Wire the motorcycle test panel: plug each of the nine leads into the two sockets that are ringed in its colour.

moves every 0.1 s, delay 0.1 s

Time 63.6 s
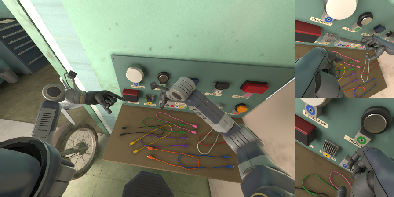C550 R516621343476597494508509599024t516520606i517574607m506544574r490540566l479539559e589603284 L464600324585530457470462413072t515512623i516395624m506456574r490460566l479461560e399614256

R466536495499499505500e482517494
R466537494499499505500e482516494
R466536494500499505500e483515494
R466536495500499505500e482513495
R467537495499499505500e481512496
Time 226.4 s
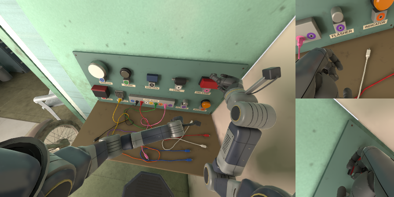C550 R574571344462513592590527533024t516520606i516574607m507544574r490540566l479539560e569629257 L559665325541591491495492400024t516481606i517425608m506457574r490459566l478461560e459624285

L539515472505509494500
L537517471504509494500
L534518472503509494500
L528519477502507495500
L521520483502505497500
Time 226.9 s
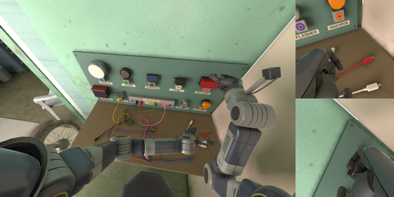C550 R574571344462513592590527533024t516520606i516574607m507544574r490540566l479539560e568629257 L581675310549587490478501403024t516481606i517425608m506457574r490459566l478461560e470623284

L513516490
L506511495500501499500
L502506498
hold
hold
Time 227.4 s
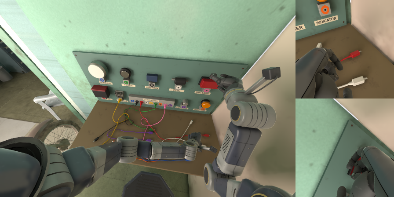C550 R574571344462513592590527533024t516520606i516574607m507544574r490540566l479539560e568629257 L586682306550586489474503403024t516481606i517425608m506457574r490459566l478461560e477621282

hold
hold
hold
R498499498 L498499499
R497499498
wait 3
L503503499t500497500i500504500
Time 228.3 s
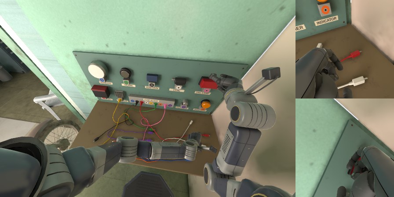C550 R574571344462513592590527533024t516520606i516574607m507544574r490540566l479539560e568629257 L586681306550586489474503403024t516481606i517425608m506457574r490459566l478461560e477621282

L507508498t501496500i501505500
L511511497501501499500
L511513497i501505500
L508512497t500499500i500505500
L503510498t500498500i500505500
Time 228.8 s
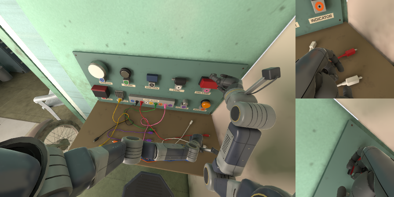C550 R574571344462513592590527533024t516520606i516574607m507544574r490540566l479539560e568629257 L591686306551586489474504404018t517477606i517431608m506457574r490459566l478461560e483619280

L500507499t500497500i500505500
L499505499t500496500i500505500
Lt501496500i501505500
L499501500t500496500i500505500
Lt500496500i501505500
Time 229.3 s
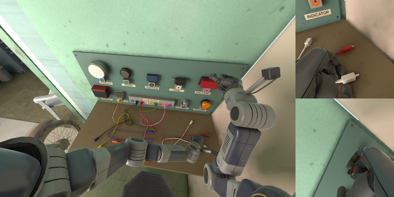C550 R574571344462513592590527533024t516520606i516574607m507544574r490540566l479539560e568629257 L592690305551585489473504404010t518473606i518438608m506457574r490459566l478461560e487617279

Lt499496500i500505500
Lt500496500i501505500
Lt499496500i500503500
Lt500489495i502511493m500500499r500500499l501500499
Lt502478487i505521484m500500497r500500497l501500497
Lt504470478i507528475
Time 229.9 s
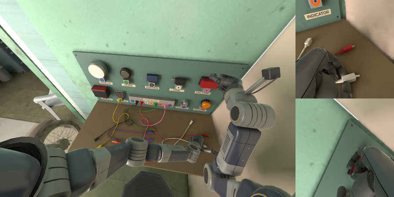C550 R574571344462513592590527533024t516520606i516574607m507544574r490540566l479539560e568629257 L592690306551585489474504404002t518467606i518444609m506457574r490459566l478461559e487617279

Lm500500497r500500497
Lm500500497r500500497l501499497
Lm500500497
Lm500500497r500500497
L498499499m500500497r500500497l500500498
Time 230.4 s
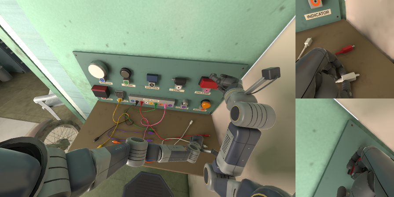C550 R574571344462513592590527533024t516520606i516574607m507544574r490540566l479539560e568629257 L592690306551585489474504404001t518466607i519443609m506457569r490459561l479460555e487617279

L498496499
L498490501499499500500t503473480i507529476m500500497r500499497l500500498e496499507
L497483503498498499500t503477483i506526480m500500497l500499498
L494476508496496497500t502481487i505523484r500499497l500499498
L489472513493492496500t501485490i504519487m500500497l500499498
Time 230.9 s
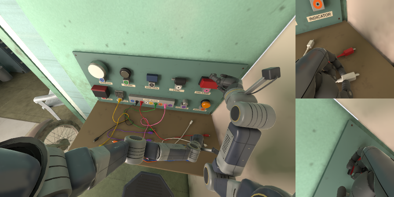C550 R574571344462513592590527533024t516520606i516574607m507544574r490540566l479539560e568629257 L591686306551585489475502403001t519465607i518442609m506456564r490459557l479460552e484617281

L483468520490488494500t500486491i504517489m500499498r499499499l500499499
L477468524488485492500t500484490i504518488r499498500
L471470526487483491500t501481487i505521485m500499500l500499500
L466474526486482491500t501478485i505523482m500499501
L462478524486482491500t502476483i506525480e471511495
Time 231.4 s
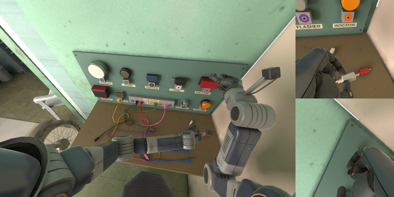C550 R574571344462513592590527533024t516520606i516574607m507544574r490540566l479539560e568629257 L582670317564576487498485401002t519466607i518443609m506456562r490457556l478458550e471623283

L459481522486483491500t503473480i507527477
L457484521485483491500t503471477i507529474
L455486520485482490500
L454489518486482491500
L453492517486482491500
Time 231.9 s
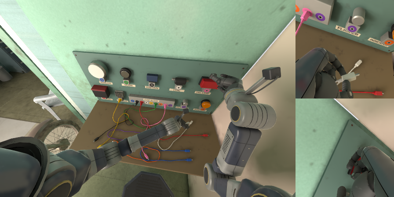C550 R574571344462513592590527533024t516520606i516574607m507544574r490540566l479539560e568629257 L560659330580560493525457413002t519466607i518443609m506455563r490457556l478458550e456629276

L453494517486482491500
L452496516486483491500t503473479i507528475
L452498515486483491500
L452500515486482491500t502476482i506526478m500500499r500500499
L452503515486482491500t501480486i505523483m500499498r500499498l500499499
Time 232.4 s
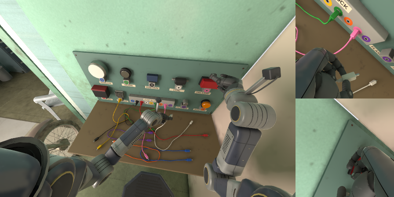C550 R574571344462513592590527533024t516520606i516574607m507544574r490540566l479539560e569629257 L535656340589545507540431439002t519465607i518443609m506455563r490457556l478458550e449633263

L452505515486483491500t500484489i504520486
L454507516486483491500t500486491i503517488r500499499
L455510517486483491500m500501501r500500501l500501501
L459513519486483492500
L465515520487485493500
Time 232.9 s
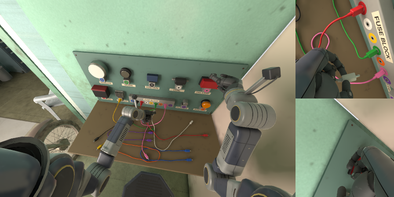C550 R574571344462513592590527533024t516520606i516574607m507544574r490540566l479539560e569629257 L510659350590534527540412474002t518466607i519443609m506454561r490456554l478457549e447634257

L474514520490488494500
L482511519493491496500e495497516
L491506515496495498500
L497502510499498499500
L500500504500499500500
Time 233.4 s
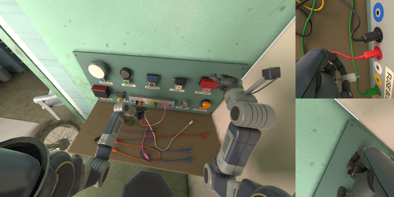C550 R574571344462513592590527533024t516520606i516574607m507544574r490540566l479539560e569629257 L497665361587531539534406498002t518466607i520443609m506455562r490456555l477458550e446633263

hold
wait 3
L500500499
hold
L500500498
hold
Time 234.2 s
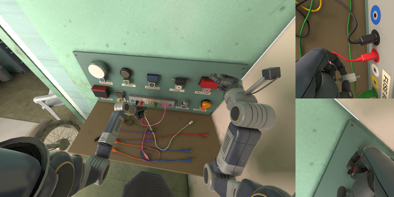C550 R574571344462513592590527533024t516520606i516574607m507544574r490540566l479539560e569629257 L497665362586531540534406498002t518466607i520443609m506455562r490456555l477458550e446633264

hold
hold
L501499505498500500500
L501499511496499500500
L502498516495498500500
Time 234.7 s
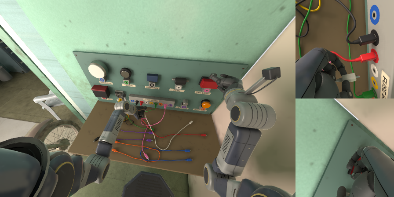C550 R574571344462513592590527533024t516520606i516574607m507544574r490540566l479539560e569629257 L497665364586532539534406500002t518466607i520443609m506455562r490456555l477458550e446632266

L502498518495498501500
L502498516
L501498511499499500500t502482489i503520486m500500501
L501498506499500500500t502479487i504523484
L501498504499500501500t503476484i505525481
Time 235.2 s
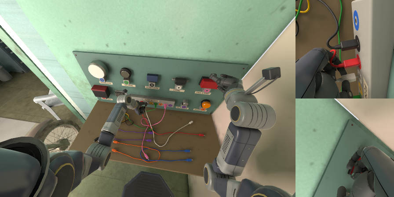C550 R574571344462513592590527533024t516520606i516574607m507544574r490540566l479539560e569629257 L498665371585535540535406507002t518466607i519443609m506455562r490456555l477458550e446629276

Lt504474482i506527478
L500499503500500500500t505471478i508529474l501500500
Lt505470477i508530473
L500498502
hold
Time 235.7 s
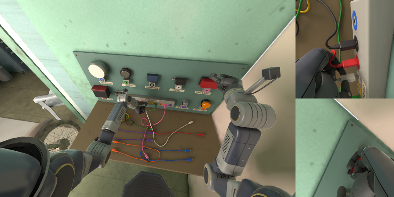C550 R574571344462513592590527533024t516520606i516574607m507544574r490540566l479539560e569629257 L498665372585535539535407509001t517465606i518442610m506455563r490456555l478458550e446628278

L500498504499500500500
L501498507498499501500
L501498510498499501500
L500498512498499500500
L500499512
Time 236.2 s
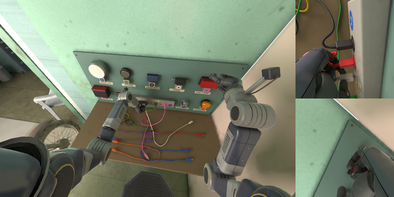C550 R574571344462513592590527533024t516520606i516574607m507544574r490540566l479539560e569629258 L499665374584537539535407512000t514463605i518440610m506455563r490456555l478458550e446627281

L500499511
hold
Lt509474480i509533471
L498500504
L498500502
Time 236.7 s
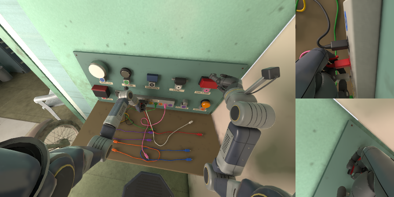C550 R574571344462513592590527533024t516520606i516574607m507544574r490540566l479539560e569629258 L499665376584537539535407513000t513463604i518440610m506455563r490456555l478458550e447626284

hold
hold
hold
L499500500
hold
L499500500
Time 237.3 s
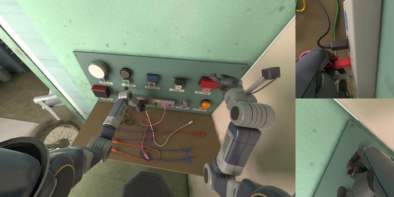C550 R574571344462513592590527533024t516520606i516574607m507544574r490540566l479539560e569629257 L499665376584537540535407513000t514463605i518441610m506455563r490456555l478458550e447626283

hold
L500499499
hold
hold
hold
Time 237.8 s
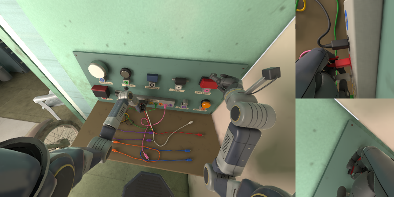C550 R574571344462513592590527533024t516520606i516574607m507544574r490540566l479539560e569629257 L499665375584537539535407513000t514463605i518441610m506455563r490456555l478458550e447626282

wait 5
Lt507475483i508531475r500501501l500500501
Lt506485491i505520485m500501504r500502504l501501503
Lt504501499i501503495m500501506r500503508l501502506
L500499499t504508502i500495498m500502508r500502508
Lt503508502i499493498m500502505r500501506l500501503
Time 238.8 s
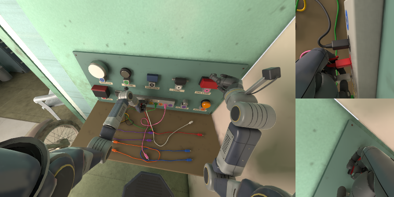C550 R574571344462513592590527533024t516520606i516574607m507544574r490540566l479539560e569629257 L499665375584537539535407513001t516464605i518441609m506456567r490459561l479460555e447627282

Lt502508502i499493499m500501504r500501503l500500502
Lt500503500r500500502
Lt500499500m500500502l500500502
L500500500m500499502
L498500501m500499502
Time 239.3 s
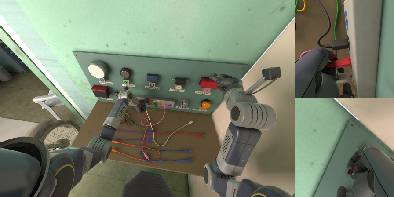C550 R574571344462513592590527533024t516520606i516574607m507544574r490540566l479539560e569629257 L499665375584537539535407513011t518472607i517433607m506458573r490460566l478460558e447626282

L498500501501501500500i500501501
L498501498503501500500l500501501
L499501494505502500500i500502501
L499501491506503499500i500502500
L499501490506504499500l501500500
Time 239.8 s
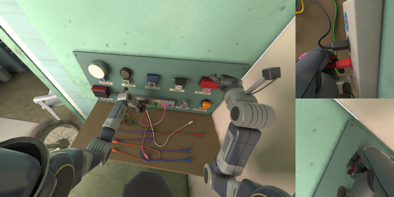C550 R574571344462513592590527533024t516520606i516574607m507544574r490540566l479539560e569629257 L499665374585535539535407507010t518470607i517434608m506457574r490460566l478461559e446627280

L499501490506504499500
L499501491506503499500
L500501492505502499500
L500499495503502499500
hold
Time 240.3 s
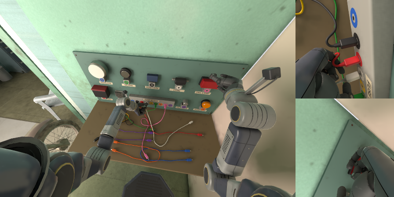C550 R574571344462513592590527533024t516520606i516574607m507544574r490540566l479539560e569629257 L499666370588530538534406496009t518470607i517435608m506457574r490460566l479461559e446630273

hold
L500500499
hold
L500499498t500496500i501505500
hold
L501499498i501505500
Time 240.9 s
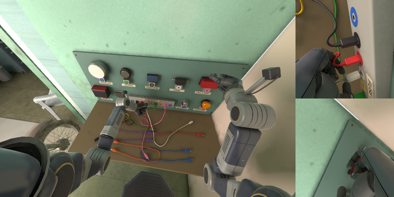C550 R574571344462513592590527533024t516520606i516574607m507544574r490540566l479539560e569629257 L499666369588529537534406495007t518469607i518437608m506457574r490460566l479461559e446631272

L501498499t500498500i501505500
Li500505500
L500499499t500498500i500505500
Lt500497500i500500499
Lt500498498i501504498
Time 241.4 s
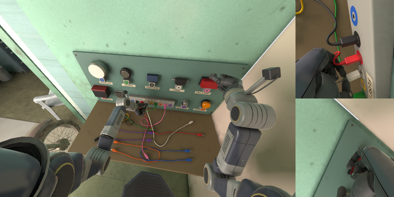C550 R574571344462513592590527533024t516520606i516574607m507544574r490540566l479539560e569629257 L499665369588529537534406495001t518466607i518443609m506457574r490460566l479461559e446631272

Lt501488492i503513491m500500498r500500498l500500498
Lt503479485i505522484m500500497r500500497
Lt503475482i505523482m500500497l501500497
L499498500498499500500t503479486i505520486m500500497r500500497
L498497502495498501500t502482489i504518489m500500497r500500497l501499498
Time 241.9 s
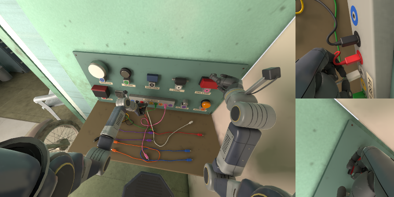C550 R574571344462513592590527533024t516520606i516574607m507544574r490540566l479539560e569629257 L499665369588530537534406496000t518465607i519444608m506457571r490460563l479461557e446631272

L497496505493497501500t502484490i503516490m500500497l500500498
L498495508492496501500t503481487i504519486m500500497r500500497l500500498
L499494511491496501500t504478485i505521484m500500497l500500498
L499494512491496502500t505476482i505524480m500500497r500500497l500499498
L499494513493497501500t507473480i507526478m500500497r500499497l500499498
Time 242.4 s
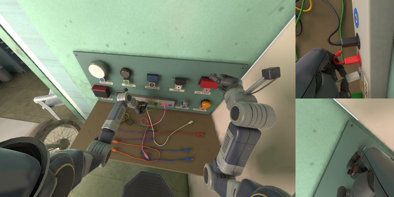C550 R574571344462513592590527533024t516520606i516574607m507544574r490540566l479539560e569629258 L499664371585537536535407512000t515465607i518443609m507456567r490460560l479460553e446628280

L500494512497498500500t507471477i507528474m500500497
Lm500499498l500499499
L500496507501499500500i508531473r499499499l500499499
Lt507474480i508533472m500499499
hold
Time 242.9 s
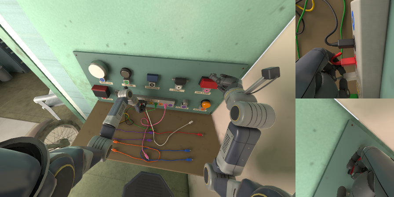C550 R574571344462513592590527533024t516520606i516574607m507544574r490540566l479539560e569629257 L498664373584540536536409519000t515461604i518438610m507456563r490459557l478459551e447626284

L500500499500500500500t507475481r500498499
hold
L500500500
hold
L500499499
hold
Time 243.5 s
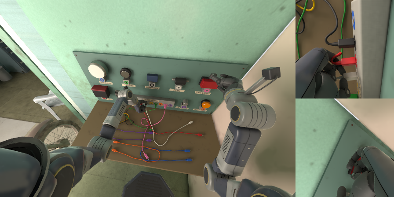C550 R574571344462513592590527533024t516520606i516574607m507544574r490540566l479539560e569629257 L498664372584540536536409519000t516461604i518438610m507455563r490457556l478458551e447626283

hold
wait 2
R499504498499500500500 Lt505478483i507531475m500500501
R498509497497499499500 Lt504490494i504518487m500501505r500502504l501501503
R496517496495498499500 L499499500t502509502i500497496m500499507r500504505l501502507
R494524495493497499500 L497498500501500500500t501518503i499487498m500501510r500502509l500502505
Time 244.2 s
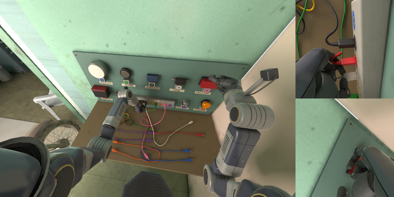C550 R573573343462515591590527533024t516520606i516574607m507544574r490540566l479539560e568630255 L498664372584540536536409519000t516461604i518439610m507456564r490457557l478459551e447626283

R492531494491497500500 L494497495t500520502i498484499r500501506l500501503
R491535494490496500500 L490498487t499514501i498487500r500500504l500500502
R490533494490496501500 L486496480501502500500t499505500i499496500r500500502
R491528494492497501500 L484494476502505501500i500501500
R493520496494498501500 L483491474504510502500l500500502
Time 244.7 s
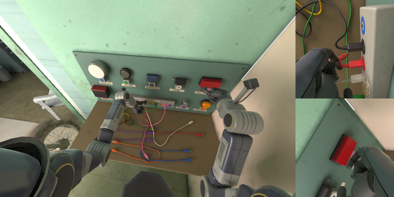C550 R569590341456529585588533534024t516520606i516574607m507544574r490540566l479539560e563633246 L494663367584540536536408517026t516481607i516424607m507457574r490460565l478461558e446629277

R495512497496498501500 L482489474506514503500t500499499
R498505498498499500500 L481488476508519504500
L481487478509523504500
R500500499 L480487480510525505500
L478489481511526505500
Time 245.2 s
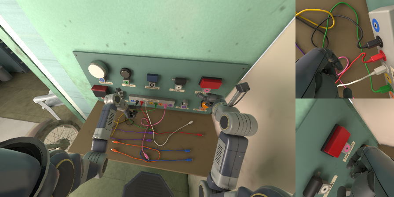C550 R567596340454534582587536534024t516520606i516574607m507544574r490540566l479539560e561633243 L485657354589542516543410494024t516480606i516426608m507457574r490460566l478461560e443632268

L476490482511526505500
L475490483511526505500
L475490484511526505500
L474491485511526505500
L473492486511526505500
